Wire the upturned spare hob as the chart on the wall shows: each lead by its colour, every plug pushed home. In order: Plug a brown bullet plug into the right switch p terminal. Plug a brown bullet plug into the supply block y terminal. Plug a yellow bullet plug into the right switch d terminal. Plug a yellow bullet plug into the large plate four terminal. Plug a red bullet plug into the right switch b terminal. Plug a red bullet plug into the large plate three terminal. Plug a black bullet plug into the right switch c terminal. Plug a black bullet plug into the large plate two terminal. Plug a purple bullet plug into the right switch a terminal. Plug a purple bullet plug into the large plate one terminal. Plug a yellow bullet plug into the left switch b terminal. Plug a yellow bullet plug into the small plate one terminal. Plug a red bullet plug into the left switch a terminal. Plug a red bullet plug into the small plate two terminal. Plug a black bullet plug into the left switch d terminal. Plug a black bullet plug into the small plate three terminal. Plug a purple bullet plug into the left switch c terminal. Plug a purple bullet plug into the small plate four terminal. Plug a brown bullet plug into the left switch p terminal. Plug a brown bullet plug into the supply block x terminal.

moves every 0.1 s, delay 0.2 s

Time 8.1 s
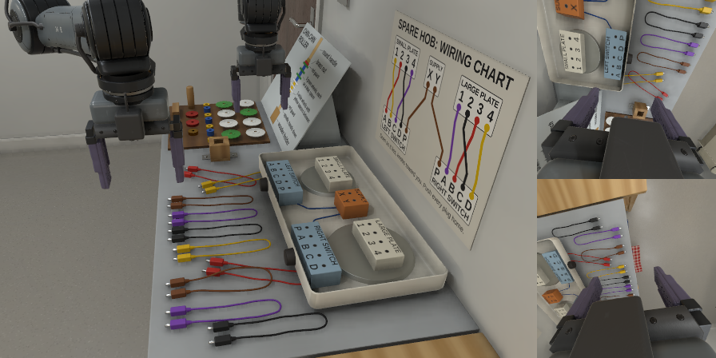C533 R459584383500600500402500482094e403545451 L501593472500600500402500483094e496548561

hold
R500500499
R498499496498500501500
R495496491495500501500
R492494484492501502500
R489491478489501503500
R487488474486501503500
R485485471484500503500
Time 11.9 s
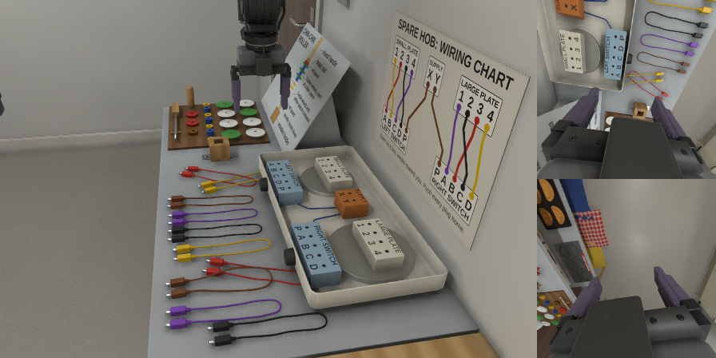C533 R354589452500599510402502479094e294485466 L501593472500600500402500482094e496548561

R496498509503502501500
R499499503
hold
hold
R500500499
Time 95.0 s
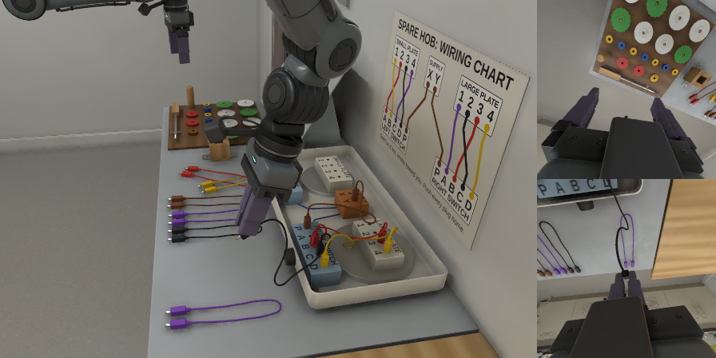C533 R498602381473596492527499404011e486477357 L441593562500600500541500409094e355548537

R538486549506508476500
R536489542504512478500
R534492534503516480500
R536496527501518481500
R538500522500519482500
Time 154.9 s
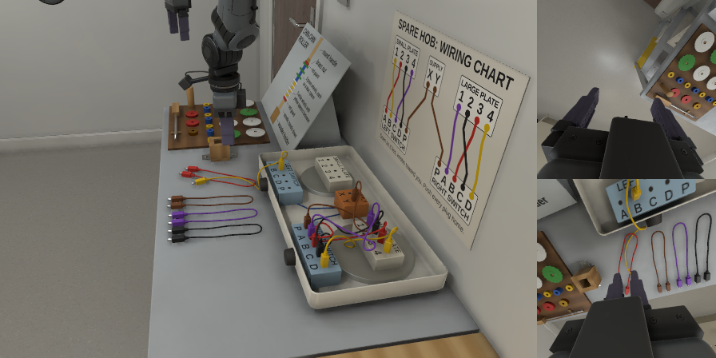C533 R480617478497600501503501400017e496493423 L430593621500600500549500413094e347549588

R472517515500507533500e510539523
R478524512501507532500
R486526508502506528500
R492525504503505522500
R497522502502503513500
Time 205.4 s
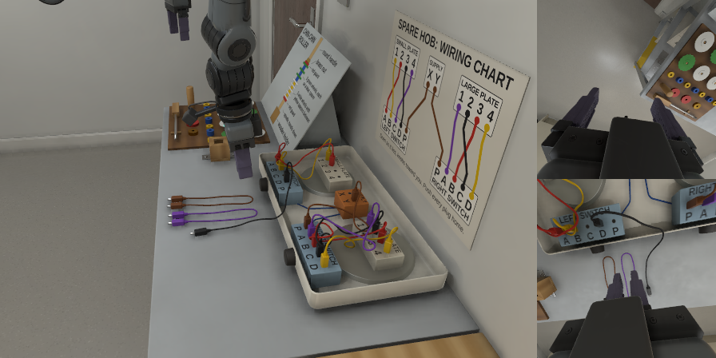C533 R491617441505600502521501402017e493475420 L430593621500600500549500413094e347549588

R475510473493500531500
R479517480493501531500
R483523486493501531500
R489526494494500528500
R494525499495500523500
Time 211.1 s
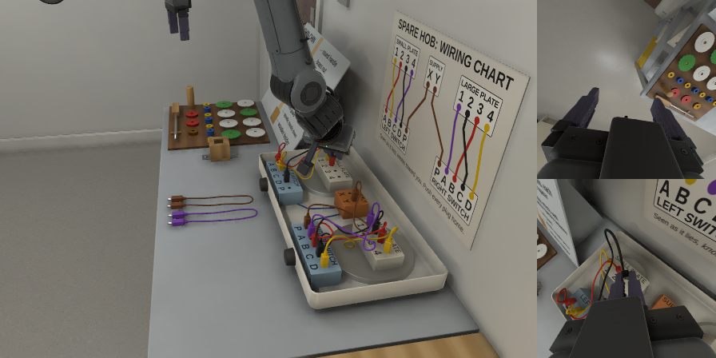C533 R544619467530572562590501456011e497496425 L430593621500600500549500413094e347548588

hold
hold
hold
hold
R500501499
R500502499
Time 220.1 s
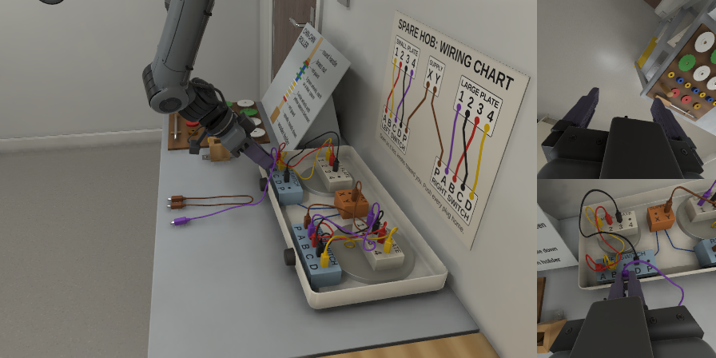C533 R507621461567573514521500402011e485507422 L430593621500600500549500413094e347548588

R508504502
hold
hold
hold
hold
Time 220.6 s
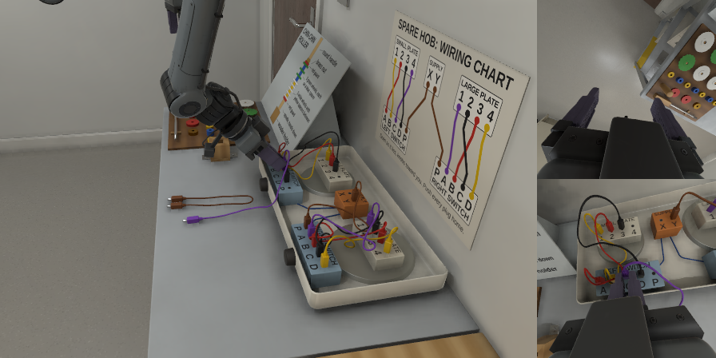C533 R513624462567573514521500402011e486508423 L430593621500600500549500413094e347548588

hold
hold
hold
hold
hold
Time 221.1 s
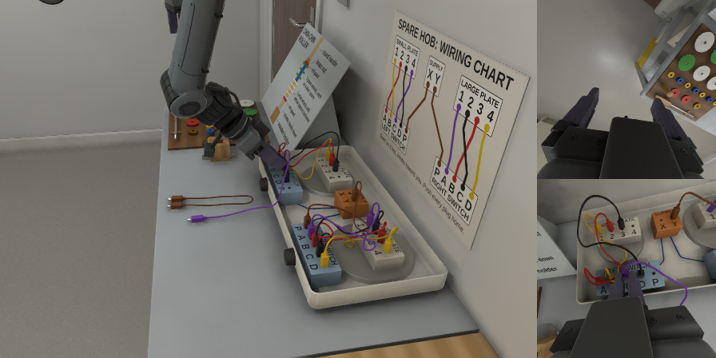C533 R513624462567573514521500402011e486508423 L430593621500600500549500413094e347548588

hold
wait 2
R500501500
R501502500
R501504501
R501505501
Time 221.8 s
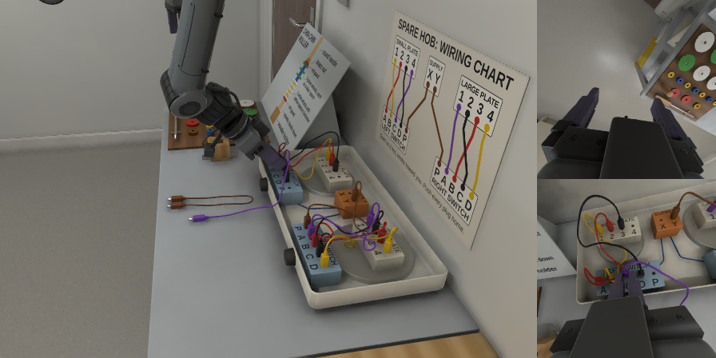C533 R513624462567573514521500402011e486508423 L430593621500600500549500413094e347548588

R500505500
R500505500
R500506500
R500506500
R500508500
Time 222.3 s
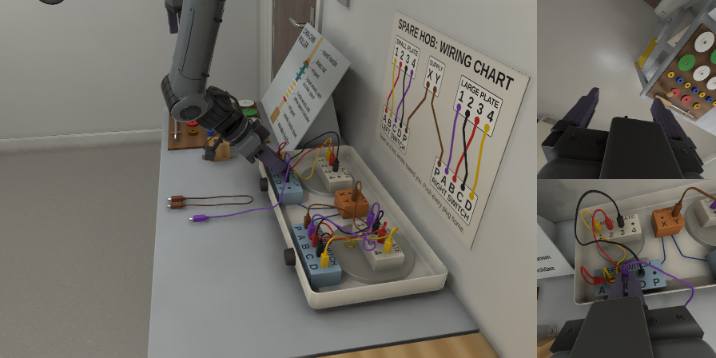C533 R513626463567573515521500402011e486510423 L430593621500600500549500413094e347548588

R501509500
R501510500
hold
hold
R501503500
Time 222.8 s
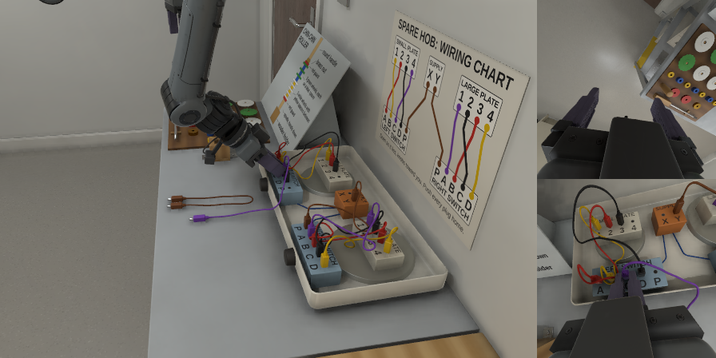C533 R513628463568572515521501402011e485512424 L430593621500600500549500413094e347548588

R501501500499500502510
R501501500499500501506
hold
hold
hold
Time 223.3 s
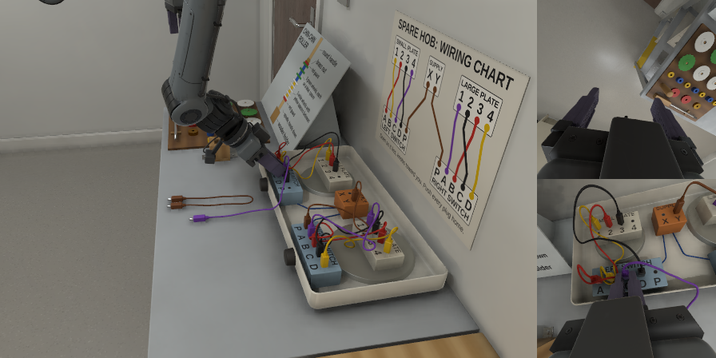C533 R513628463567573514521500402011e485511424 L430593621500600500549500413094e347549588

hold
hold
hold
R494492500
R487484498500500502500
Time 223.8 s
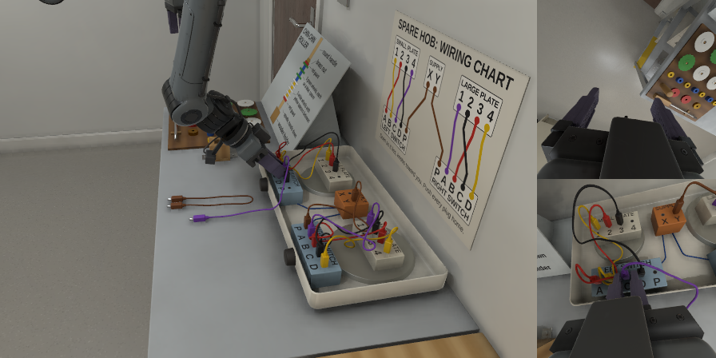C533 R513628462567573514521500402016e485511424 L430593621500600500549500413094e347548588

R479483493498500512500
R475484489496500523500
R474486486494500528500
R470490483494500530500
R468493480494500531500
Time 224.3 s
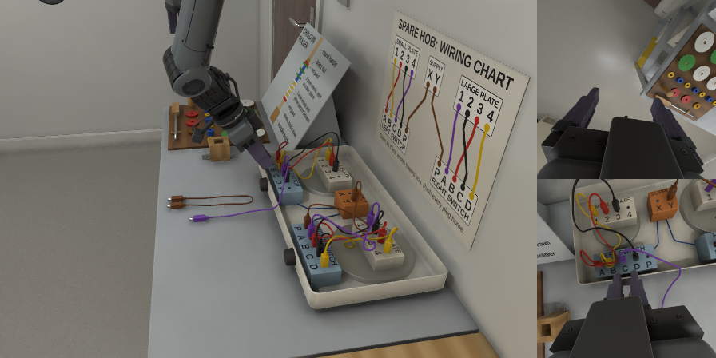C533 R503620459548587511521500402017e490497421 L430593621500600500549500413094e347548587

R469494477493500531500
R469496476493500531500
R469499475493500532500
R470505476493500532500
R473510478493501531500
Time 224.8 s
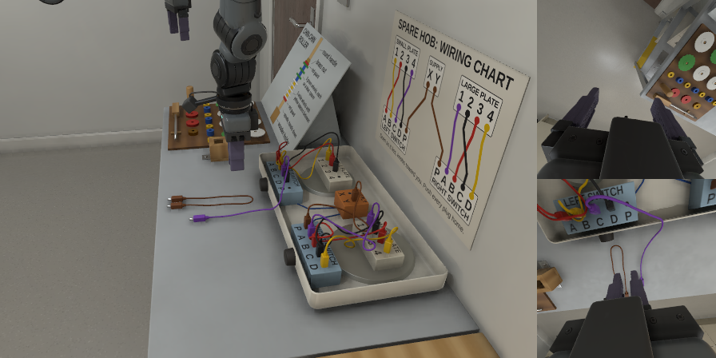C533 R486617448494600499521500402017e495476421 L430593621500600500549500413094e347548588

R477517483493501531500
R483523488493500531500
R489525494494500528500
R493524499495500524500
R496520501496500514500
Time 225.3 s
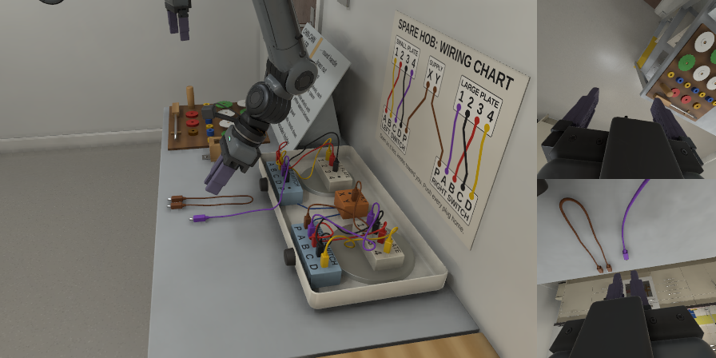C533 R474626438441580488520500402017e496498424 L430593621500600500549500413094e347548588

R498516502498500505500
R500509499
hold
hold
hold
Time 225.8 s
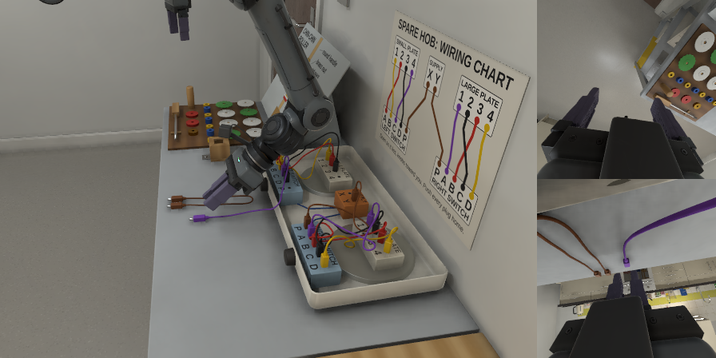C533 R473634438428568485520500402017e497519436 L430593621500600500549500413094e347548588

R495506498500501500500e501501502
R491511496500502500500
R490513496500502500500
R491513497
R493511498
R496508499
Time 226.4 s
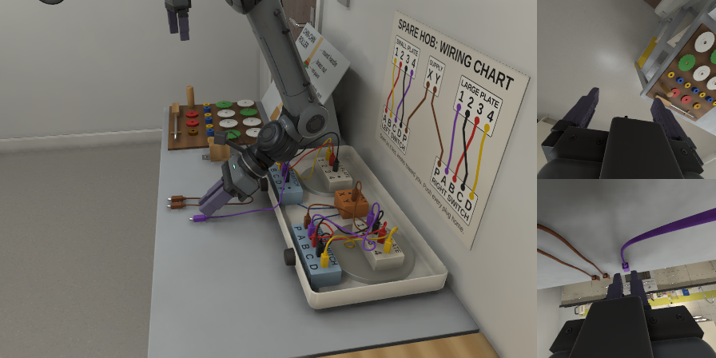C533 R470638437428568486518500402017e496522437 L430593621500600500549500413094e347548588

hold
R500501500
R500500499500500499483
hold
hold
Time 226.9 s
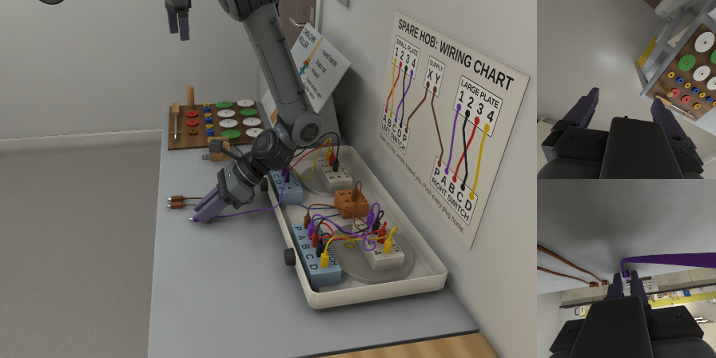C533 R468641436428568487518500402017e495525439 L430593621500600500549500413094e347548588

hold
hold
hold
hold
hold
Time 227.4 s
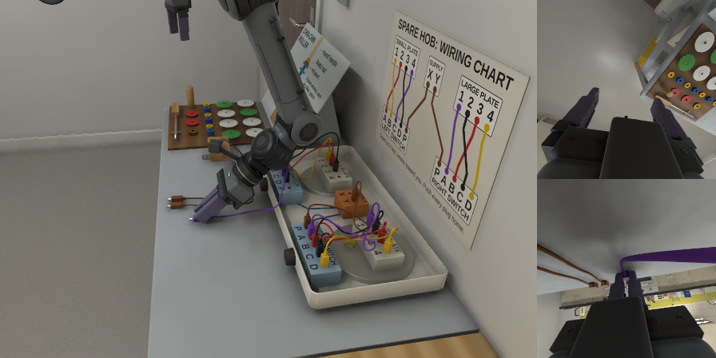C533 R468641436428568487518500402011e495524438 L430593621500600500549500413094e347548588

R500488500
R500476500501501500500
R501465499501502499500
R501458500501502497500
R504456500502502489500
R508456501503503482500
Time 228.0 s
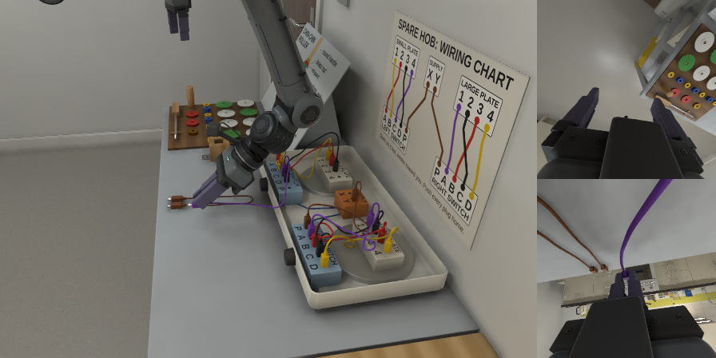C533 R468629436429570488516500401011e496515432 L430593621500600500549500413094e347548587

R518457503504503478500
R529461507504502476500
R539468508504500476500
R547476509504498476500
R552481509505497476500
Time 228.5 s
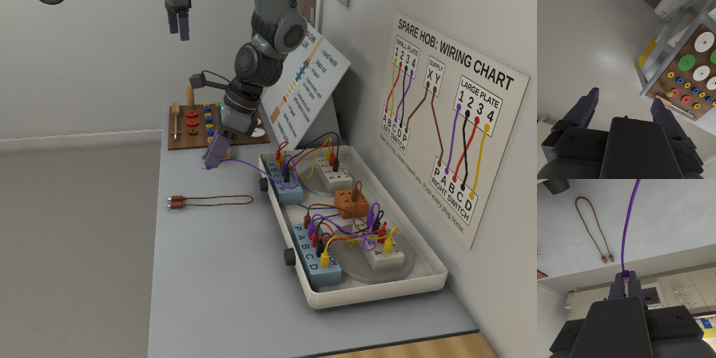C533 R478606438460591494514499401011e496475421 L430593621500600500549500413094e347548587

R552483509505496476500
R551486508504494477500
R549489509505491478500
R543494509505487481500
R538498509505483484500
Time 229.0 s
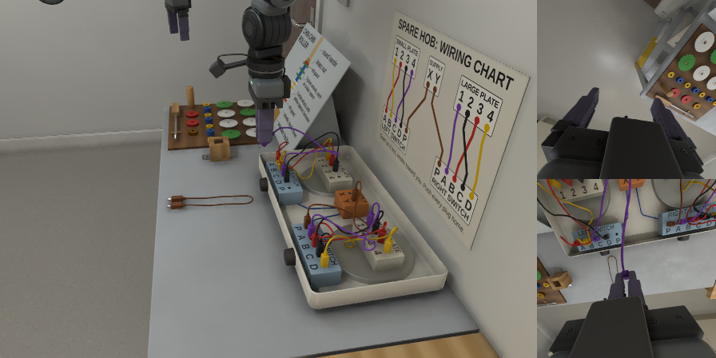C533 R506597443502600501522500402011e493455423 L430593621500600500549500413094e347548587

R535503509506481485500
R534506509507481485500
R531509510508481486500
R530512511509481487500
R528514511510481488500
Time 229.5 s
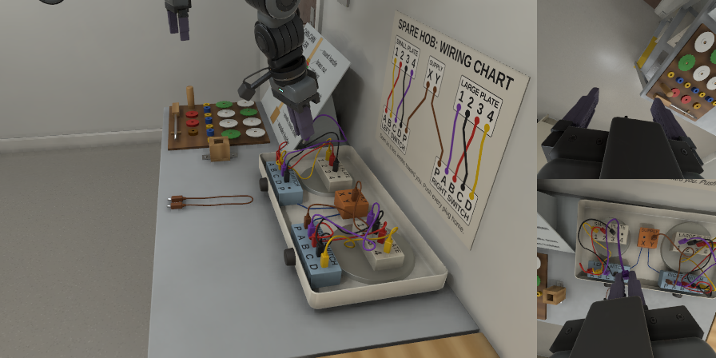C533 R526597449529594518553500415011e492457422 L430593621500600500549500413094e347548588

R526515511510481489500
R525517511511481489500
R523519512512481490500
R518523512510483493500
R514527511507485496500
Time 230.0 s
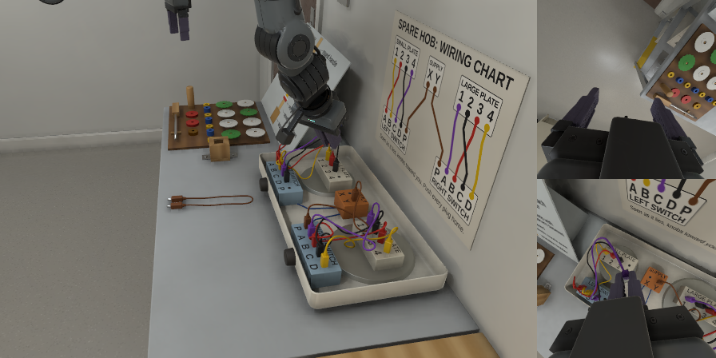C533 R541606455535580548580501441011e494474421 L430593621500600500549500413094e347548588

R509529509503491498500
R504529506
R501524504
R500517503
R500509501
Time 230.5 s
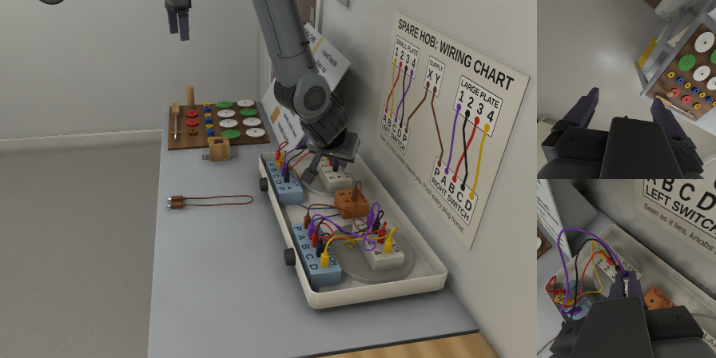C533 R546621460529573562590500456011e495496424 L430593621500600500549500413094e347548588

R500503500500500500500
hold
hold
hold
R500500500
R500502500
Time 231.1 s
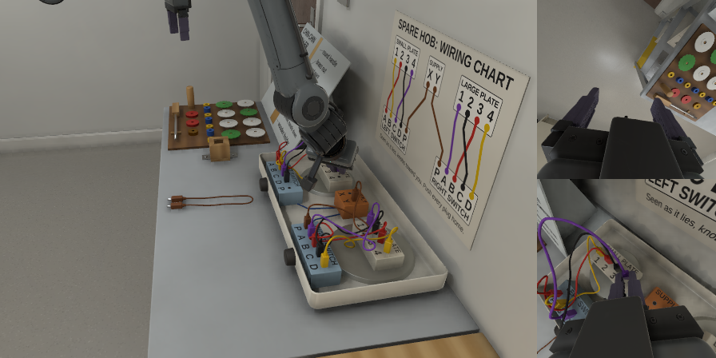C533 R546624461530573561590500456011e495501425 L430593621500600500549500413094e347548588

R500504500
R500505500
R500505500
R500505500
R500505500
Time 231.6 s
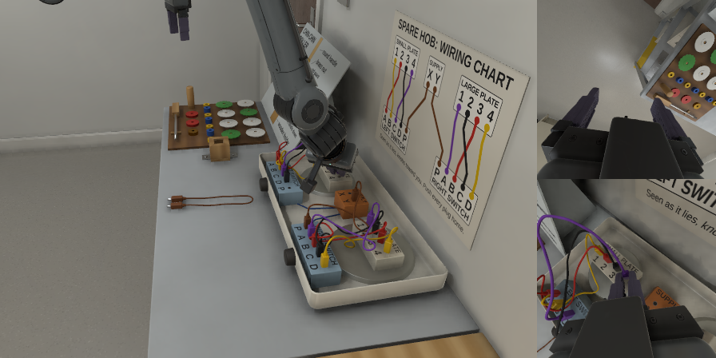C533 R546626461530573561590500456011e495503425 L430593621500600500549500413094e347548588

R500506500
R500508500
R500509500
R500509500
hold
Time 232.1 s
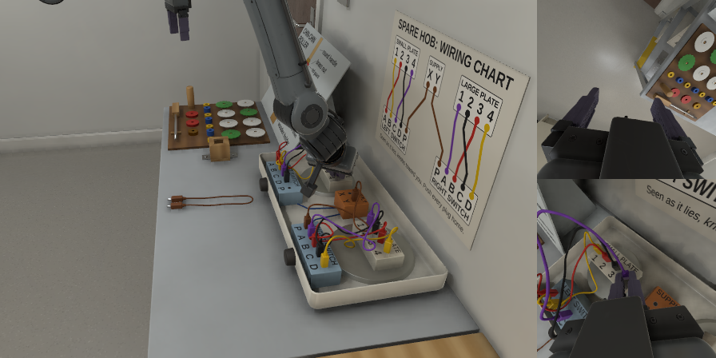C533 R546627461529572563590501457011e494505426 L430593621500600500549500413094e347548588

hold
R500503500
R500502500498501500510
R500501500499500500506
hold
hold
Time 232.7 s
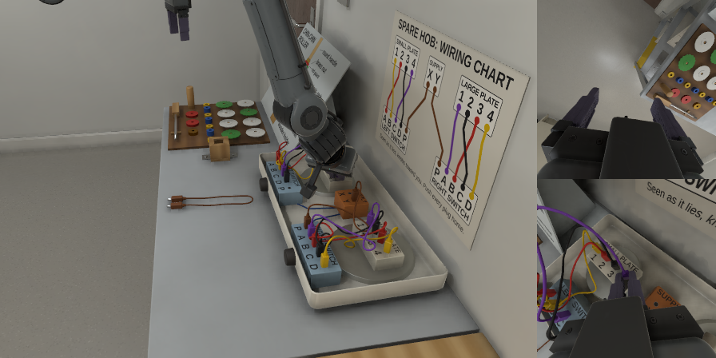C533 R546628461530573562590500456011e494506426 L430593621500600500549500413094e347548588

hold
hold
hold
hold
R497491494
R494481488499501500500
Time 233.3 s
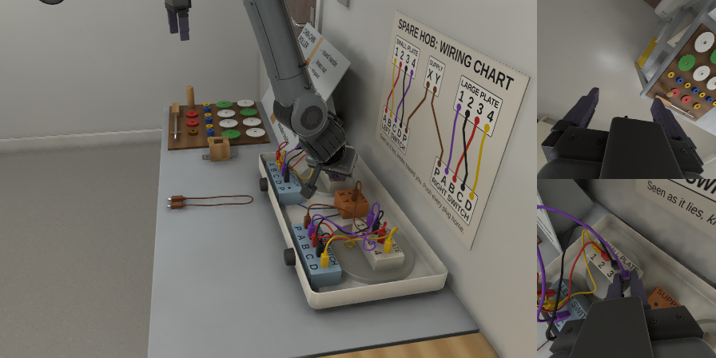C533 R546628461530573562590500457017e494506426 L430593621500600500549500413094e347548588

R493471482497502501500
R492464481495504503500
R492457480488510508500
R487454482482515512500
R473463487480517514500e494435499
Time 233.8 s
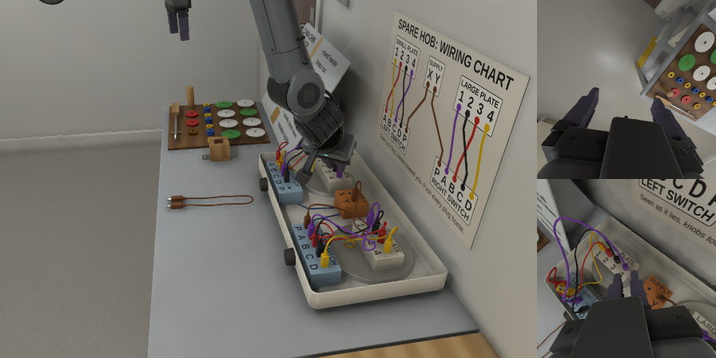C533 R543616454530576557588500453017e495491422 L430593621500600500549500413094e347548587

R455477492480517516500
R444492496481517518500
R440502498482518520500
R438506500484518521500
R438507500485517522500
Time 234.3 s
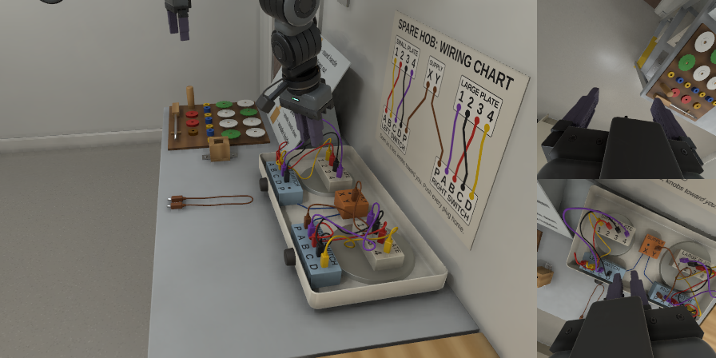C533 R524600447518597517569500428017e493460422 L430593621500600500549500413094e347548587

R438507500486517523500
R438507502488518523500
R439512503489518524500
R442520503491518525500
R451531503493518526500
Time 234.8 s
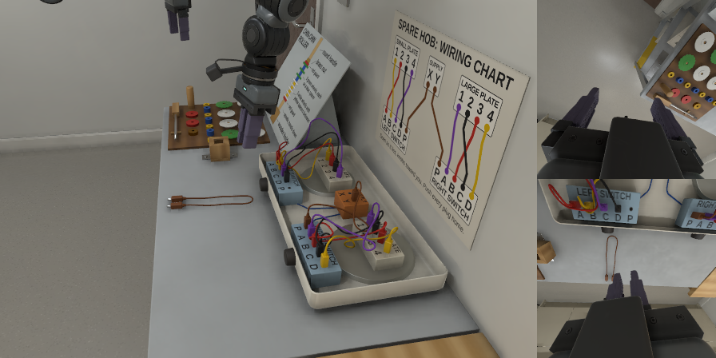C533 R490603447478597490541500409017e495468422 L430593621500600500549500413094e347548588

R460538503494517525500
R469539504496516523500
R477537504498513520500
R484533503499508511500
R488528502
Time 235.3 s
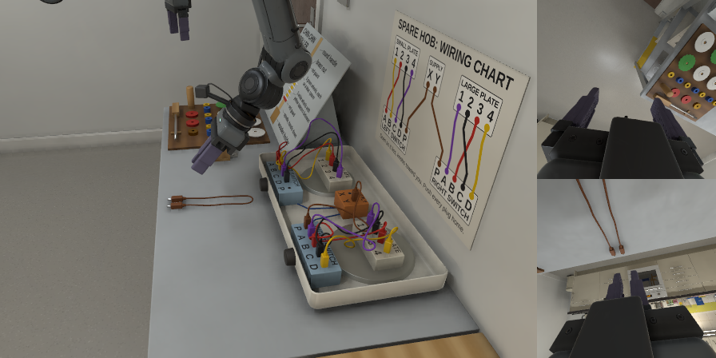C533 R465619448434575493510500401017e496501425 L430593621500600500549500413094e347548588

R491521499500500500500
R494516500
R497509500
hold
hold
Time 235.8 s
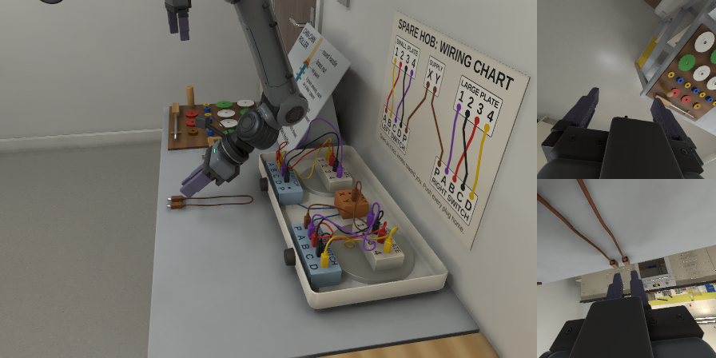C533 R459633449426568498503500400017e493517432 L430593621500600500549500413094e347548588

hold
R495505500500495500500
R490510499500491500500
R488512500500493500500
R491512499500496499500
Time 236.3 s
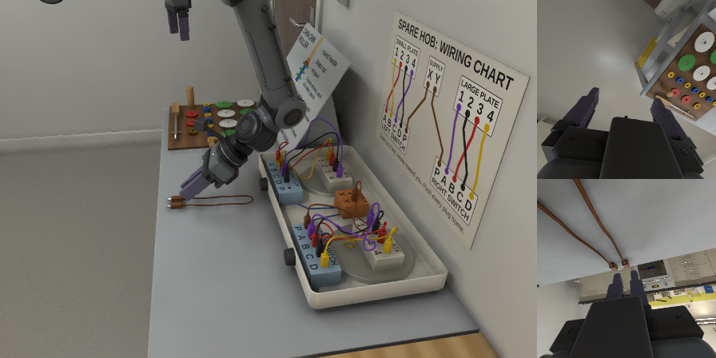C533 R458635448427568495506500400017e493518432 L430593621500600500549500413094e347548587

R494510498
R496508499
R498504500
hold
R500500500500500500483
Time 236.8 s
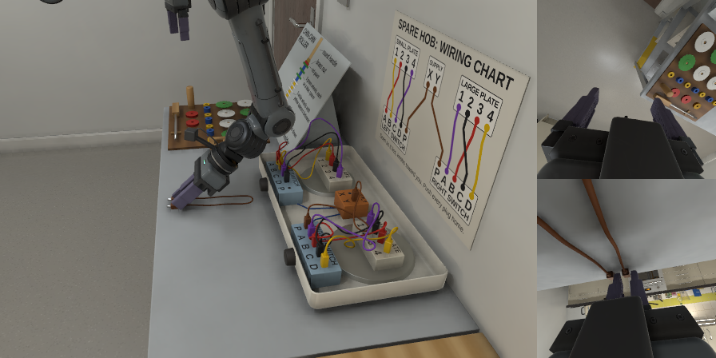C533 R453641448428568490513500401017e491523435 L430593621500600500549500413094e347548587

hold
hold
hold
hold
hold
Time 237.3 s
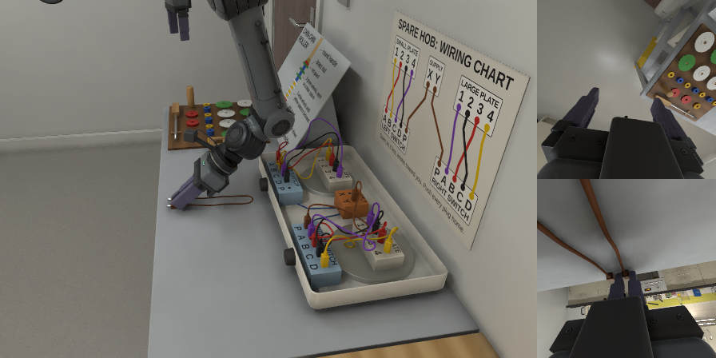C533 R453641448428568490513500401011e491524435 L430593621500600500549500413094e347548587

R502491500501500495500
R504481500502499490500
R506477498502499483500
R509477501503499478500
R513477502504499476500
R519480502505499475500
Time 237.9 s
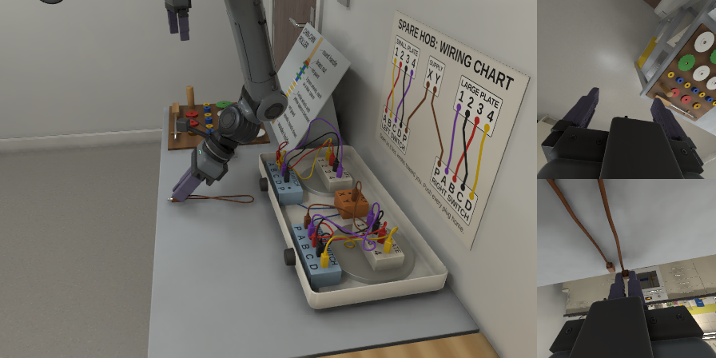C533 R455636448436576490515500401011e491511427 L430593621500600500549500413094e347548587

R525485501505499475500
R530489500504499475500
R533494500504499475500
R534497500505499475500
R535497499505499474500
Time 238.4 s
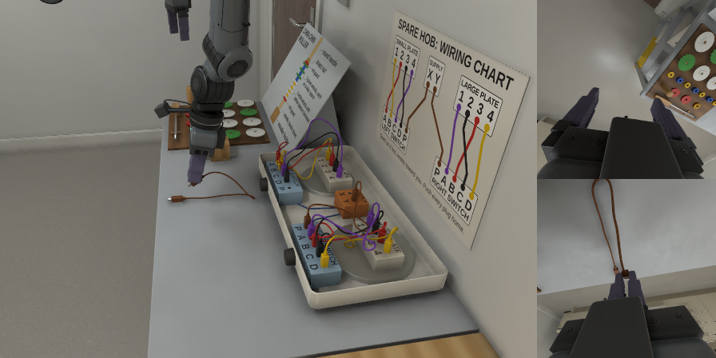C533 R466625449481598496517500401011e493487421 L430593621500600500549500413094e347548587

R535497499504499474500
R534497499504498474500
R534497499505498474500
R534497499505499475500
R534497499504499475500
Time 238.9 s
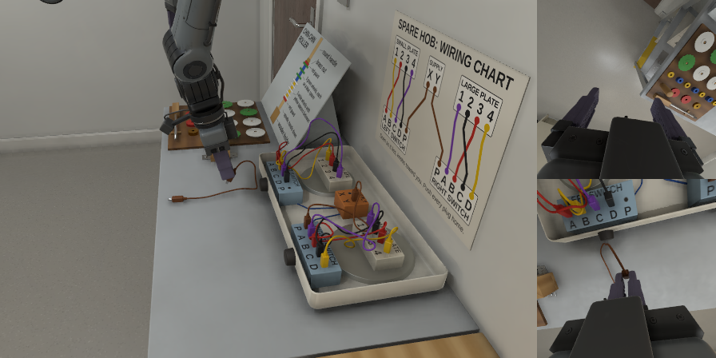C533 R485622449528596505519500402011e491488419 L430593621500600500549500413094e347548587

R534498499504499477500
R534499499503499481500
R534503500502499488500
R532506501
R525507501
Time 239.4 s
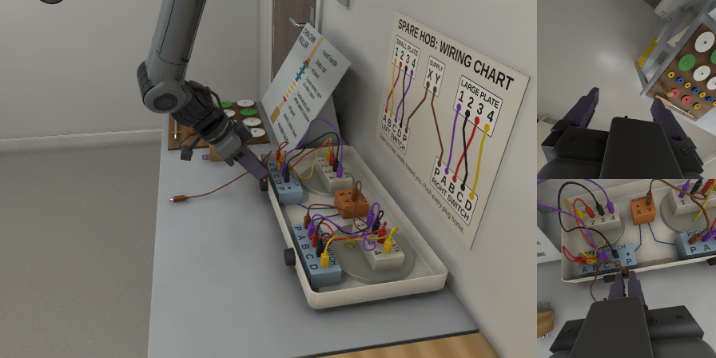C533 R504621449564576513520500402011e483501419 L430593621500600500549500413094e347548587

R517507501
R508505502
hold
hold
hold
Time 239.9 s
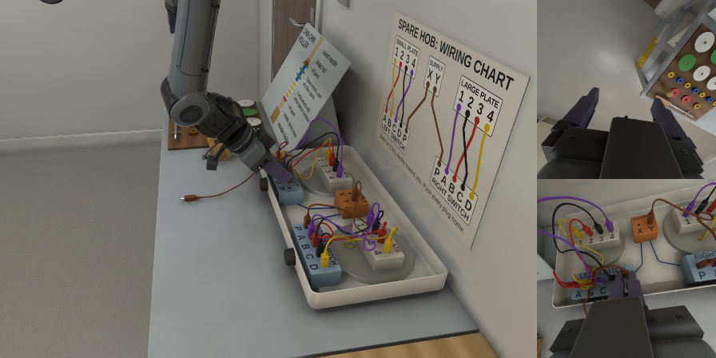C533 R516624449567573514521500402011e484503420 L430593621500600500549500413094e347548587

hold
hold
hold
hold
hold
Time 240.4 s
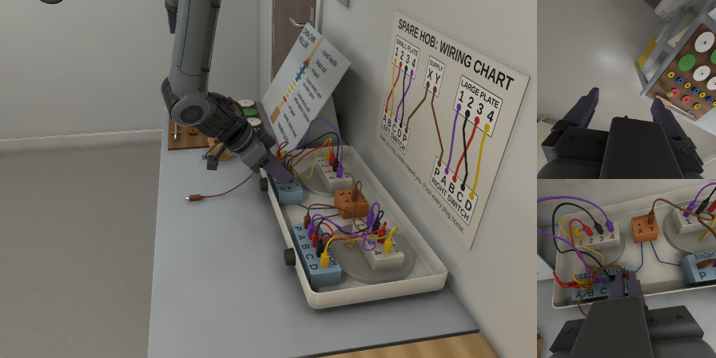C533 R516624450567573514521500402011e484503420 L430593621500600500549500413094e347548587

hold
hold
hold
R500501499
R499502499e503503502
R499504500
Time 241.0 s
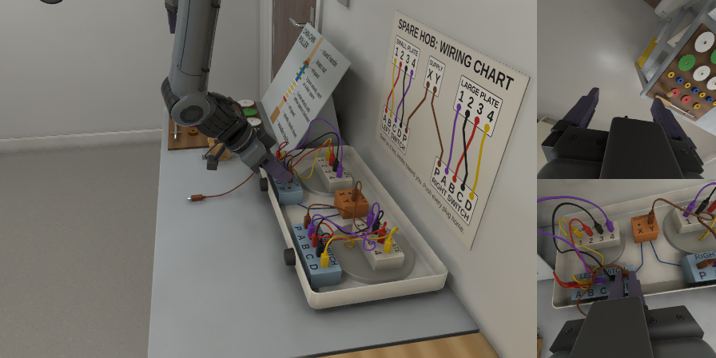C533 R516624449567573514521500402011e484503420 L430593621500600500549500413094e347548587

R500504500
R499505500
R500505500
R500506500
R500507500
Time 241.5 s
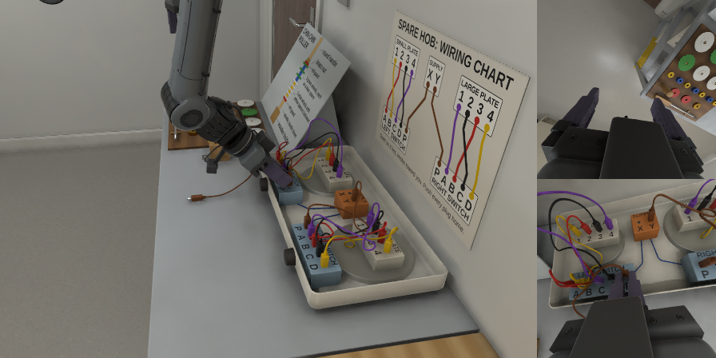C533 R515626449567573514521500402011e485505421 L430593621500600500549500413094e347548588

R500508500
R500509500
R500508500
hold
hold
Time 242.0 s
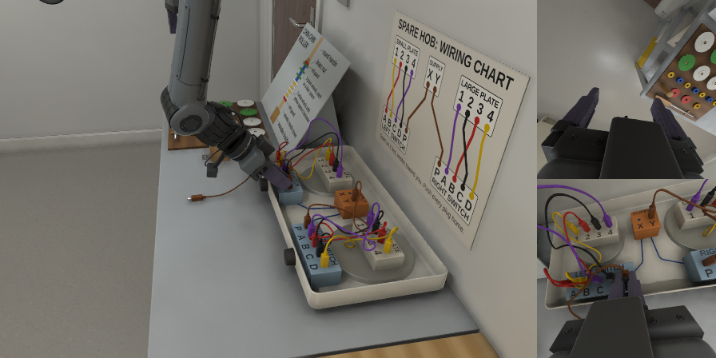C533 R515628449568572514521500402011e484507421 L430593621500600500549500413094e347548588

R500503500
R500502500499500501510
R500501500499500501506
hold
hold
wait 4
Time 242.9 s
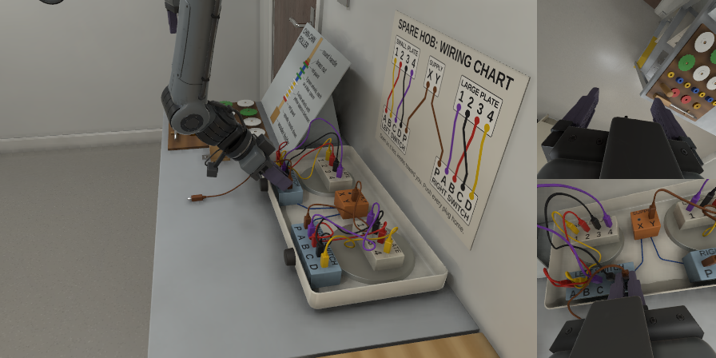C533 R515628449567573514521500402011e484507421 L430593621500600500549500413094e347548588

hold
hold
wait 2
R494492498
R486484497500500502500
R479482498498500512500
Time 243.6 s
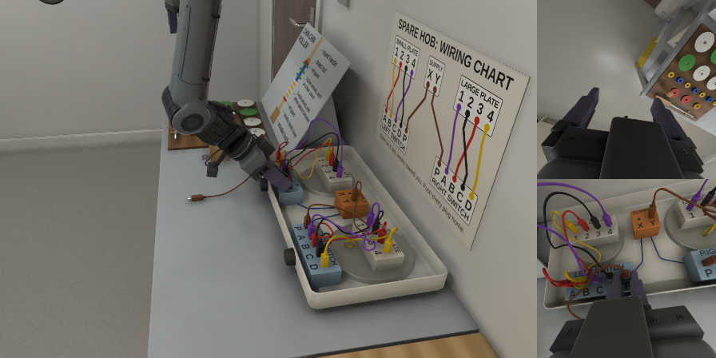C533 R515628449567573514521499402017e484507421 L430593621500600500549500413094e347548588

R474484500496500523500
R471486503494500528500
R465490506494500530500
R463493508494500531500
R462494509494500531500
